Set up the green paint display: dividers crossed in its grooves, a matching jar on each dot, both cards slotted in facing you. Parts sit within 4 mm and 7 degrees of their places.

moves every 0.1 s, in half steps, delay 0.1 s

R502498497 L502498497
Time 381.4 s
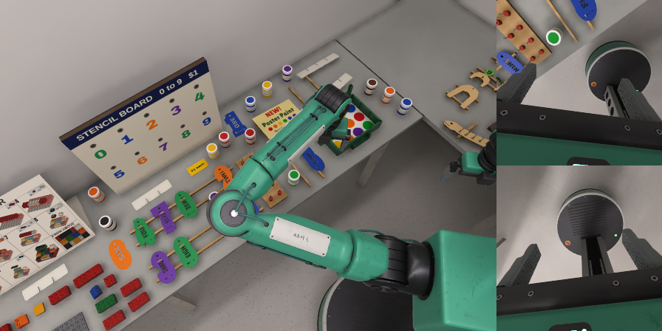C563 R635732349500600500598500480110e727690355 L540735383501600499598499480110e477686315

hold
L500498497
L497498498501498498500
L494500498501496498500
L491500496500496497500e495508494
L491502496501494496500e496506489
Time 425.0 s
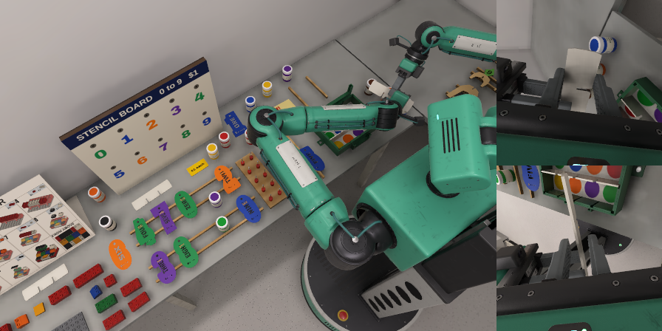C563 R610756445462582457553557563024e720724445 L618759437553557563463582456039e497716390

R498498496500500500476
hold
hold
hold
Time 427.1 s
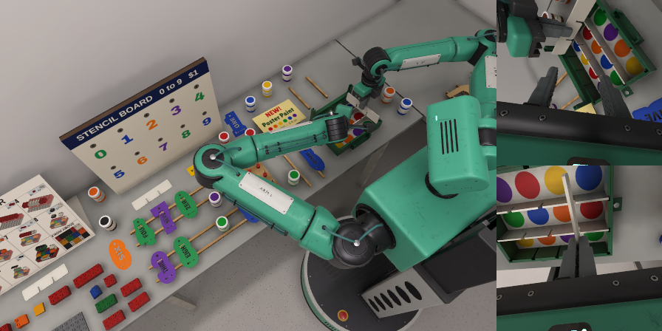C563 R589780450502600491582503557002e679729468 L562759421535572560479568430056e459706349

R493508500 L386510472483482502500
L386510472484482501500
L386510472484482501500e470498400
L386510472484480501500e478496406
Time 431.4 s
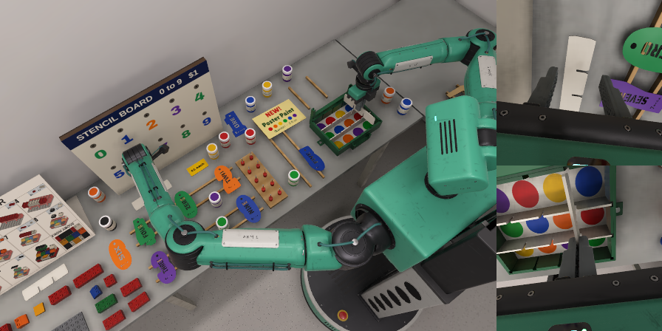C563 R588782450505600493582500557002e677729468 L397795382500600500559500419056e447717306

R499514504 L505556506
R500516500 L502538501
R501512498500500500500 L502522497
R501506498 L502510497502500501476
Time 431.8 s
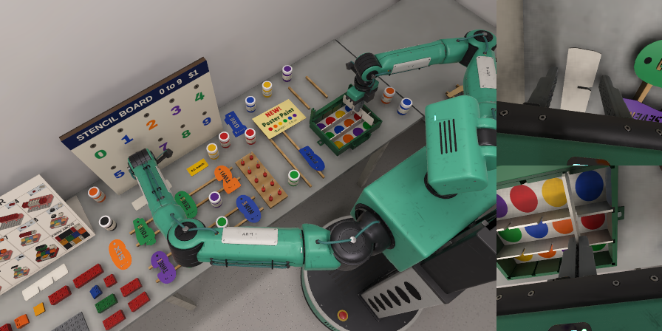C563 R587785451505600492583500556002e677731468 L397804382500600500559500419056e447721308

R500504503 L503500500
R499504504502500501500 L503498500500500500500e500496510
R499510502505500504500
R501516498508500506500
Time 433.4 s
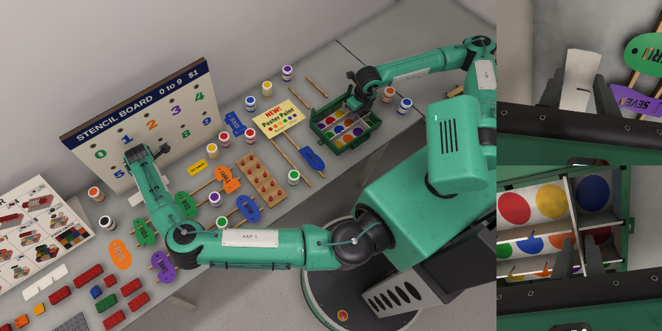C563 R588796451500600499583500556016e679735467 L398789383500600501558501419039e447715305

R500450500 L568426529517520500500e501476466
R483426500498498503500 L588452539521526498500e502490464
R462414497494496508500 L599472545524528498500e501502468
R432424497490494513500 L601482549524530498500e502502474
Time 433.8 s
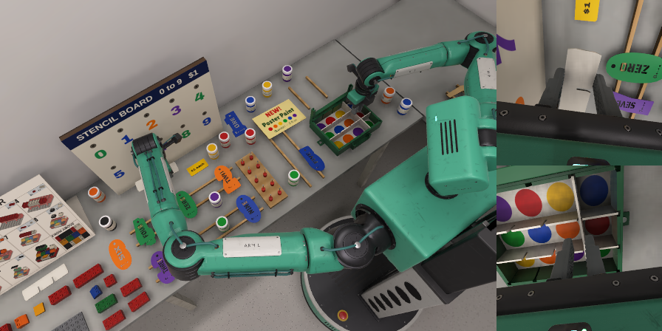C563 R584782451498600497582503557016e677730468 L415777391501599515544513411039e448712296

R412442494486492515514 L604484548526530499500
R402456494484490518500 L602482547527530498500
R398456493483490520500 L605482547525530496500
R398458493484490521500 L603480546524530498500e500502500
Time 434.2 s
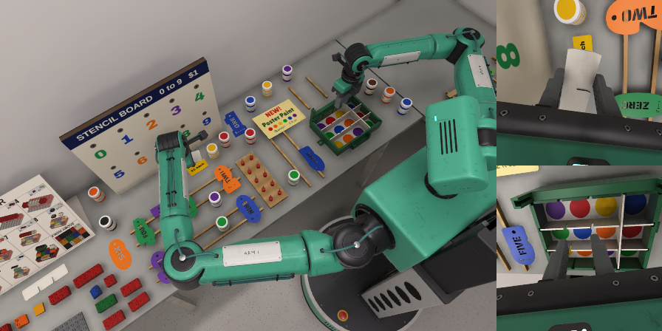C563 R563771450486598486576520561030e662729471 L436774401508594532524529407039e448713291

R398458493484490521500e424500505 L605480547526530499500e499500504
R399458494484490521500e424500501 L605478547526530499500e500502507
R399456491486490519500e421502498 L606480545526532499500e498508513
R398456493484490521500e419506494 L606480545527532498500e498506519
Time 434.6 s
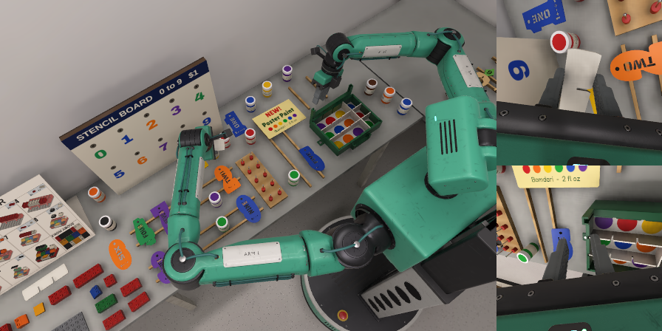C563 R541762448475593473568537564030e646729471 L458770411516587546504546411039e448713292

R399458494483490520500 L606480545527530498500
R402458494483490520500 L606478545526530499500
R410460492487492518500 L606478545524530498500
R434470495489494514500 L606480542524530498500e497508543
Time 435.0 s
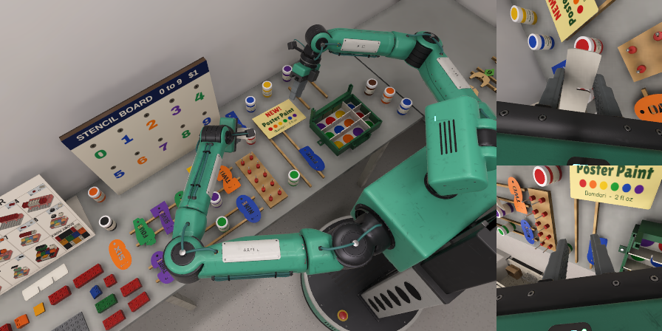C563 R520754447466585460557553563030e629730469 L480766420529578556486562422039e447715298

R458480496493496510500 L606478542526530499500e498506546
R481488498 L609478542526530499500e501510556
R497496500500500503500 L607478541526530499500e503512560
L604480541526530499500e503518560
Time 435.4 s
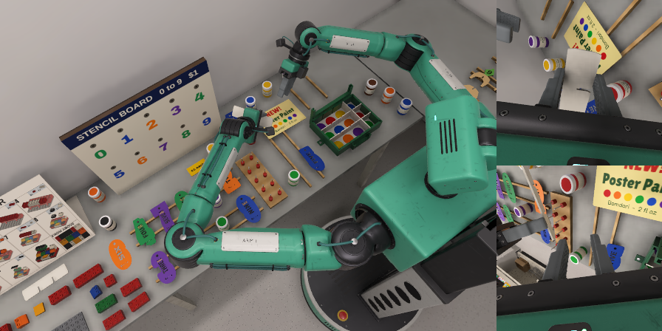C563 R514751446463582456553557562030e624731468 L502762429542566562471574440039e447717308

L597478538524528498500e504518558
L577484528518522499500
L551490519511514498500
L527492508506506499500
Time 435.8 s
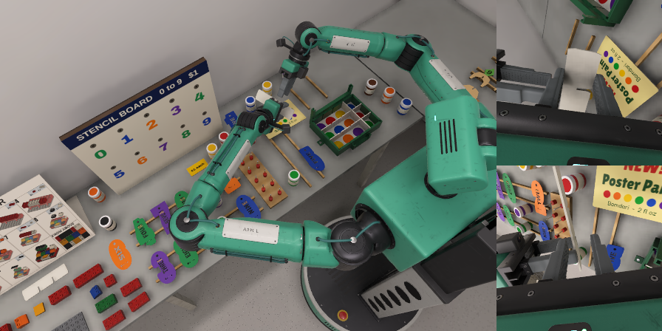C563 R514751447463582457553557562030e625731468 L518759436553558562463582456039e448719318

hold
hold
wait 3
L501500498
hold
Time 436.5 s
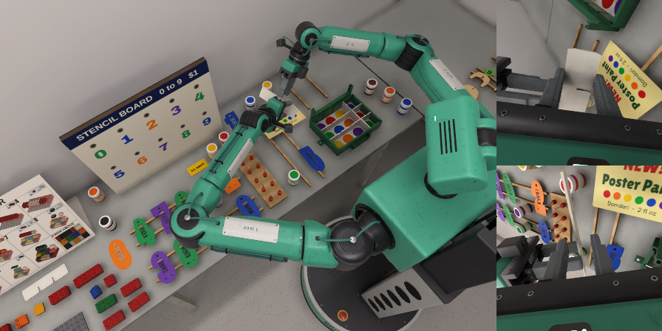C563 R514751447463582457553557562030e625731468 L519759436553557562463582456039e448720318

L503500500
hold
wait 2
R495502496500500500494
R488510493
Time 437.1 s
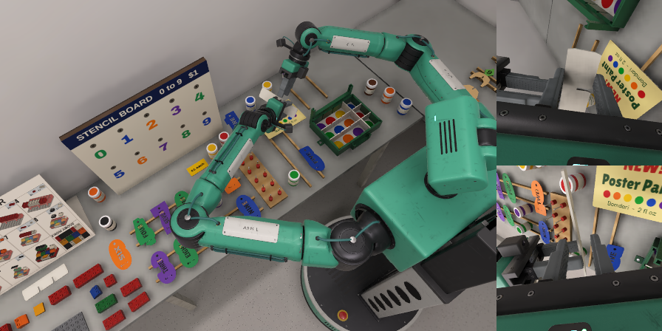C563 R514752447463582457553557562024e624731468 L519759436553557562463582456039e448720319

R484520488
R488522486
R494516491
R499508494
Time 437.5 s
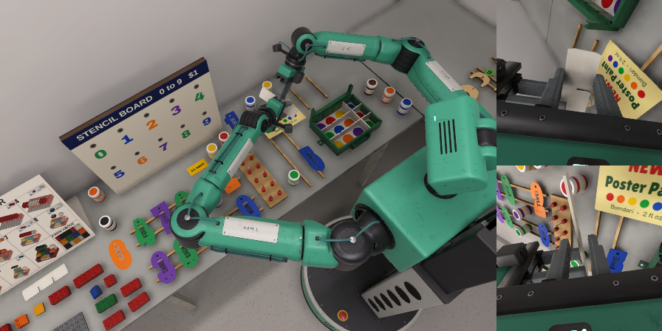C563 R511756444463582456553557562024e622733467 L519759436553557562463582456039e448720319

hold
R501498498499500502500
R501498498499500502476
hold
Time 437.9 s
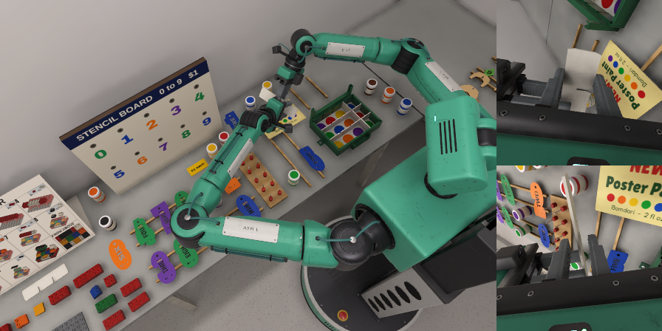C563 R510756444462582456553558562024e622733466 L519759436553557562463582456039e448720319

hold
hold
L503498500502500501513
hold
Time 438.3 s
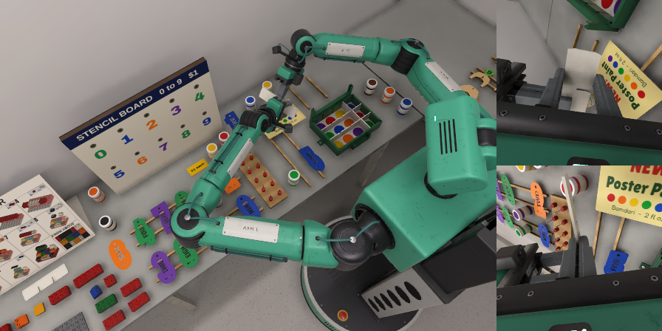C563 R510756444462582456553558562002e622733466 L519759436554557562463582457040e448720319

hold
hold
R507498500501500498500 L500496497
R528502499504502495500 L489486484
R551506499507506490500 L477476465499500502500
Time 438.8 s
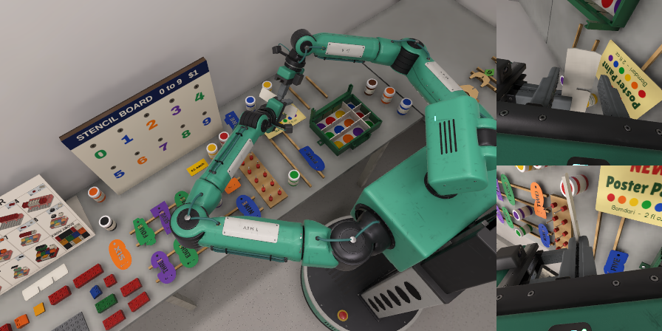C563 R511756444463582456553557562002e622733467 L518759436553557562463582457052e448720318

R580508498512508484500 L461478438492500507500e494488438
R602512497517508478500 L450492417486500512500e497482428
R612514497516510475500 L443506407481500516500e499488422
R613512500516510475500 L444514405478500519500e503490427
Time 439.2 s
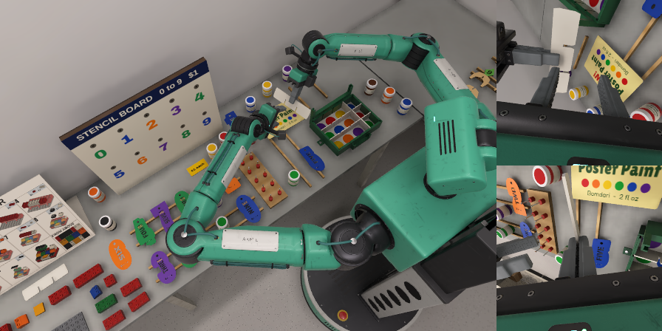C563 R529759444471590467564544563002e637729470 L509756422550564559458577452052e447717301

R613514500515510474500 L442520404477500520500e505492426
R616516500515512474500 L442520404477500520500e509494429
R613514500516512475500 L444518402476500519500e510498430
R613514500518510473500 L442518401476500519500e513498432
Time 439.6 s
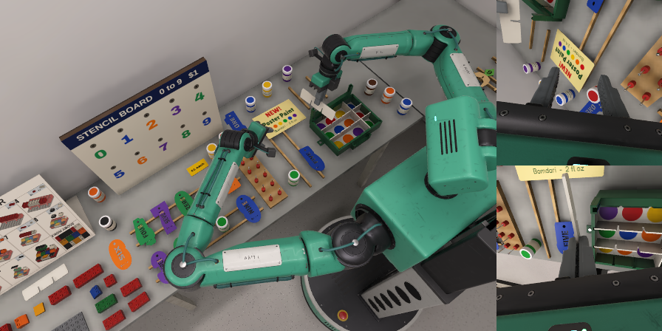C563 R552762444486597480575524561002e651725472 L497760402540578547449562441052e449716284

R611522499516510475500 L442518401476500519500
R601536499515510476500 L444518402477500520500
R576558499510506483500e541510496 L441518403477500520500
R544574498506504489500e522520497 L441518403477500520500
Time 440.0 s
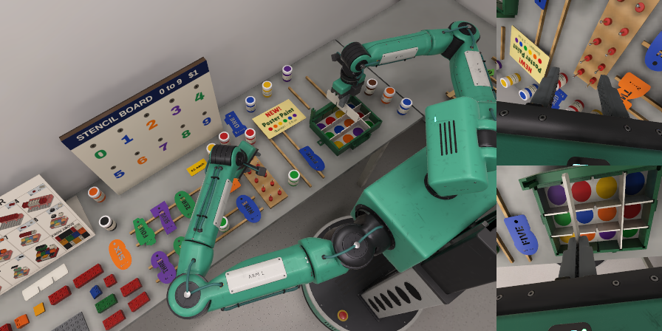C563 R571767444499600491582506557002e661724471 L486763384530589535442546433052e452717273

R521566498 L441518403476500519500
R506546499 L442518401476500519500
R501520498 L440514400476500519500
R501506498 L440514400477500520500
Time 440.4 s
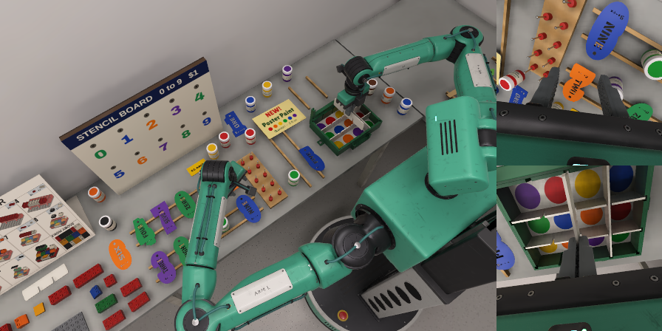C563 R577781444504600493583500556002e664728471 L472768361516597518437524426052e459720256

L442514404478500519500
L448512410478500519500
L461508433482500514500
L475504456488500509500
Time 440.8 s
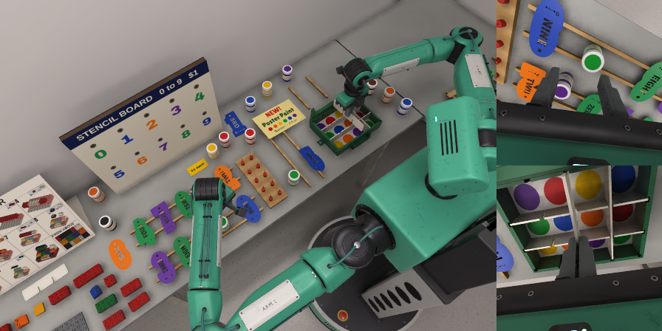C563 R577781444504600494583500556002e664728471 L460771342503600504435505424052e465722246

L488502479494500505500
L497500490
hold
L503498500
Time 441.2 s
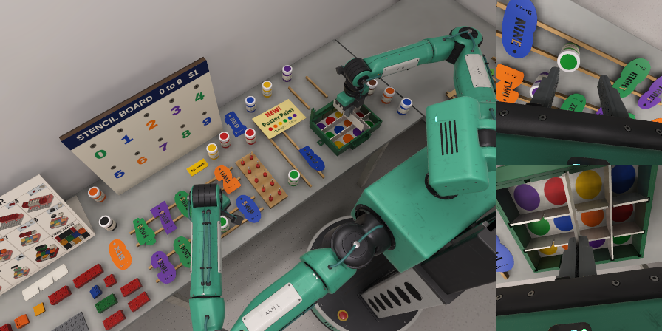C563 R577781444504600493583500556002e664728471 L457771338500600500435500424052e466723245

hold
hold
R502514497498500499500
R504526495497498498500
R505522496
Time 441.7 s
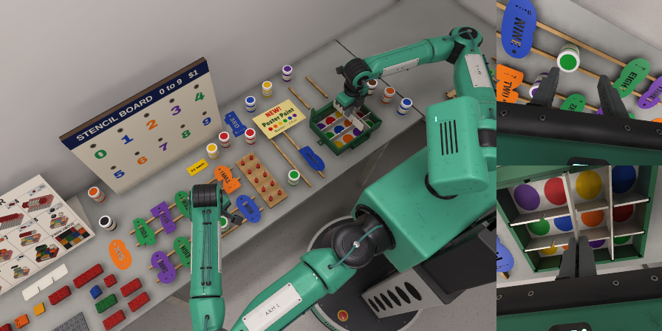C563 R577784443505600493583500556002e664730471 L458771338500600500435500424052e466723245

R503510500
R502504501
R500504503502502501500
R500508503505500504500
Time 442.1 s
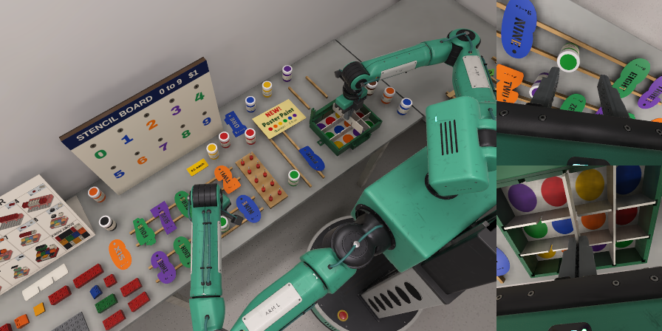C563 R577786444505600492582500557002e664731471 L458771338500600500435500424052e466723245

R503516500508500506500
R504532495510500507500
R504546495508500506500
R505542496
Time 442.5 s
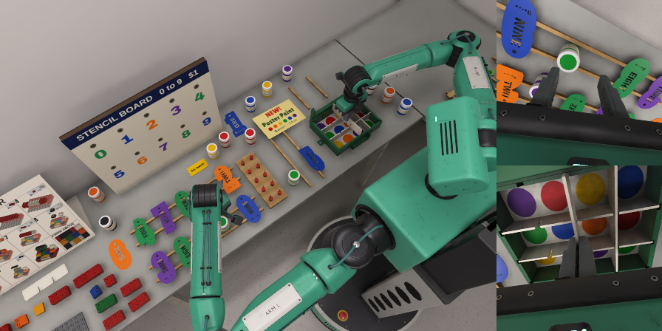C563 R577791443502600498582500557002e665734470 L458771338500600500435500424052e466723245

R504528498502500501500
R504512498
hold
hold
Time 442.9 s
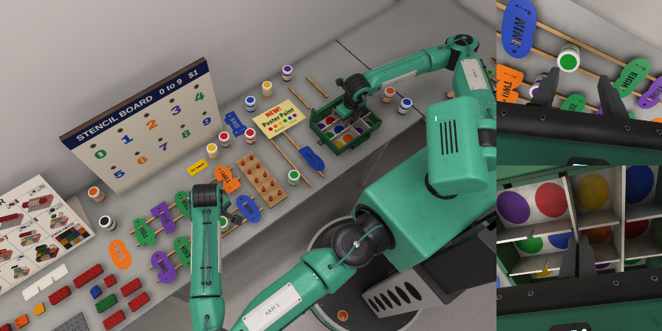C563 R577796443501600499583500556002e665735470 L457771338500600500435500424052e466723245

R504500498500500500514
R504498498
hold
R501492498
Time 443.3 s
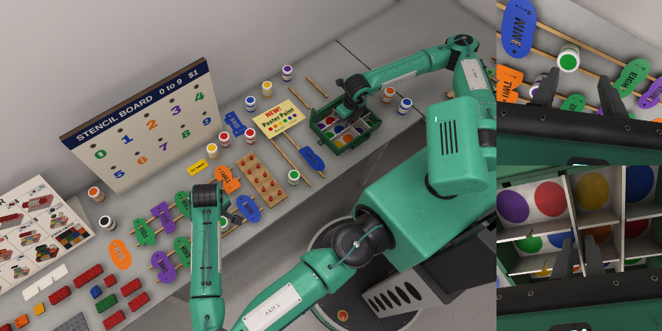C563 R577796443501600499583500556016e666735470 L458771338500600500435500424052e466723245

R501472498
R506450502
R524428508
R546422515
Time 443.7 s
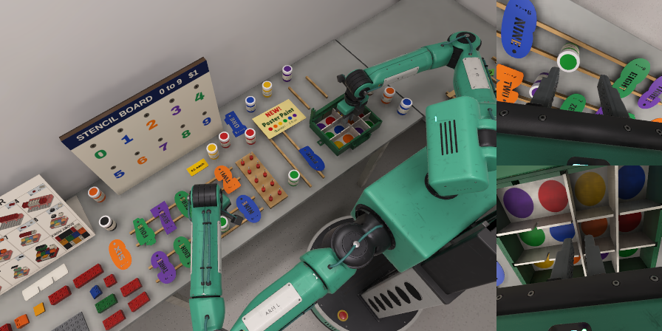C563 R579787444501600499583500556016e668731470 L457771338500600500435500424052e466723245

R574440525
R593466533500500500514
R603480536e612480464
R603486536
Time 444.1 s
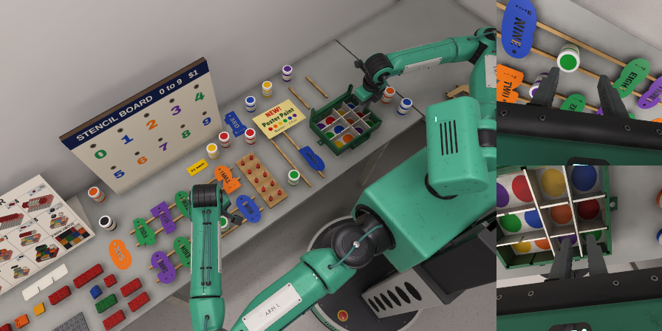C563 R597778450500600499583500556030e688726465 L458771338500600500435500424052e466723245

R602486534
R603486536
R603486536
R603486536
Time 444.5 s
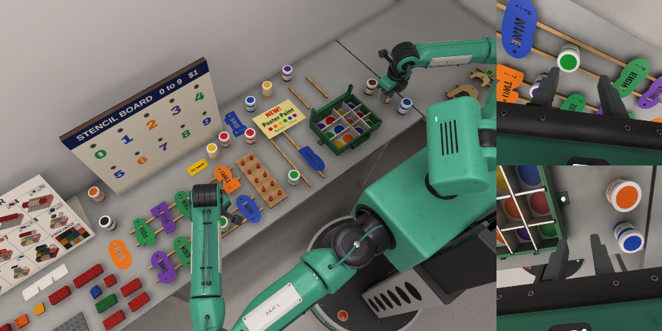C563 R618775458500600499583500557030e710724453 L458771338500600500435500424052e466723245

R603486536502500501500
R603486536
R600486533
R591486532
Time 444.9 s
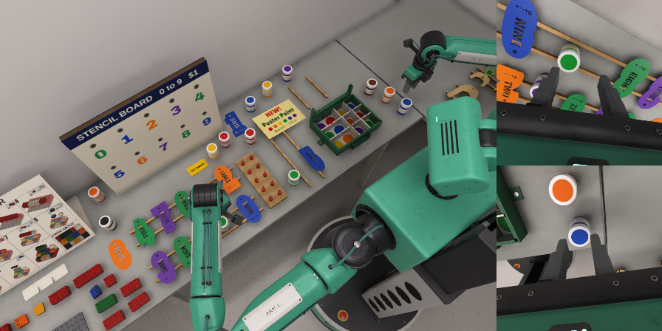C563 R639772465499600500582501557030e728722436 L458771338500600500435500424052e465723245

R570490523
R546494515
R522496507501500498500
hold
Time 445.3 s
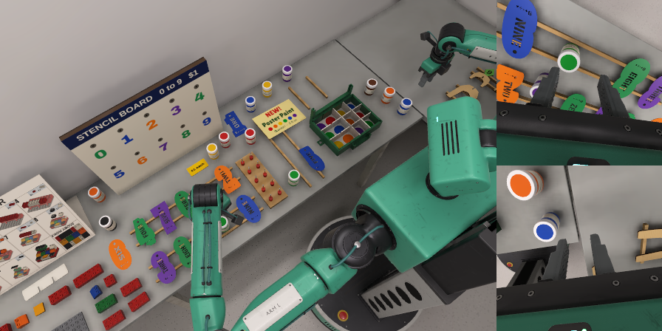C563 R650771469500600500582500557030e734721429 L458771338500600500435500424052e465723245

hold
hold
hold
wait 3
B500503499
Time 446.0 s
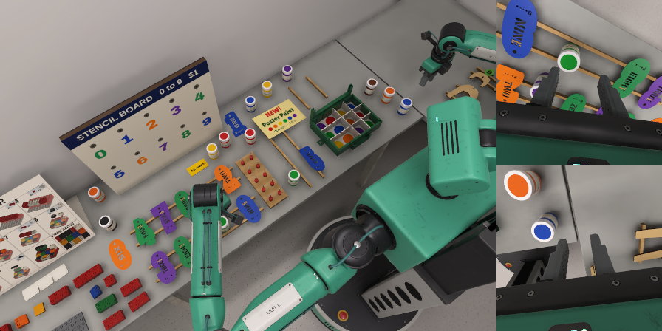C563 R650771469500600500582500557030e734721429 L458771338500600500435500424052e465723245

B499512496
B497525491
B496538486
B495549483
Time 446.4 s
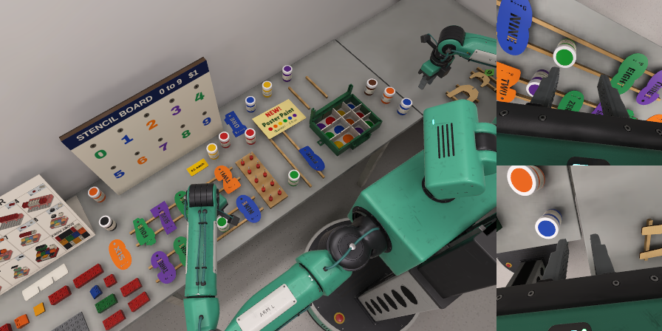C563 R647771462500600500584500555030e729721420 L451771336500600500433500426052e456723243

B494557480
R498498499 B494562478
B494564477
B495563477
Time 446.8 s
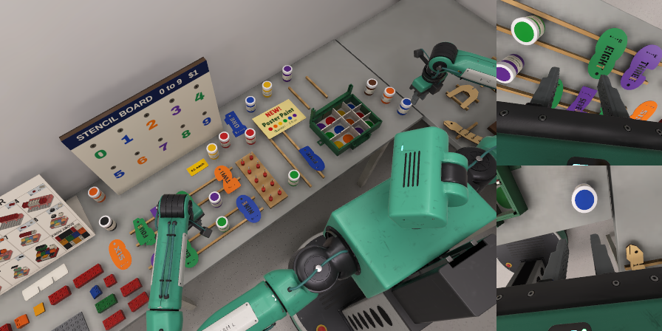C563 R635771444500600500587500549030e715721397 L432771330500600500428500430052e432723237

B495559478
B495552481
B496541485
B497530489
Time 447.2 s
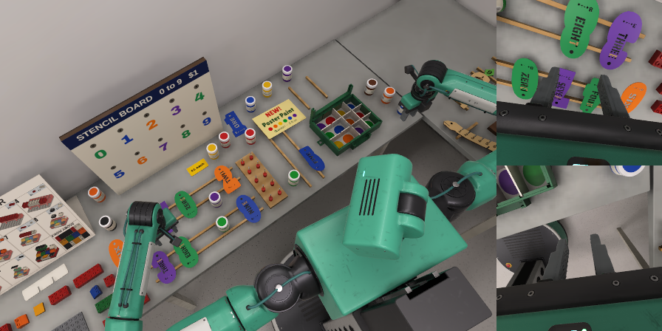C563 R623770428500600500590500544030e701721377 L414772326501600500425501434052e409723233

B498517494
hold
hold
hold
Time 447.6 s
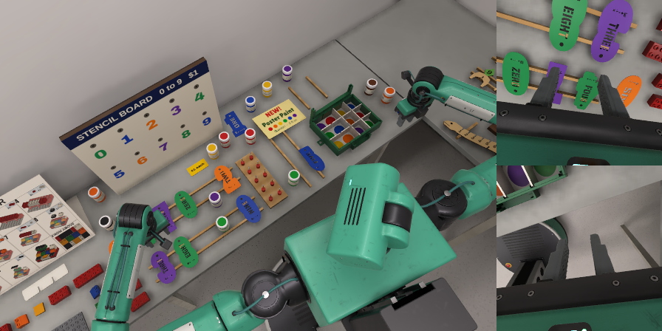C563 R622771426500600500590500543030e698721373 L412771325500600500424500435052e405723233

hold
hold
hold
hold
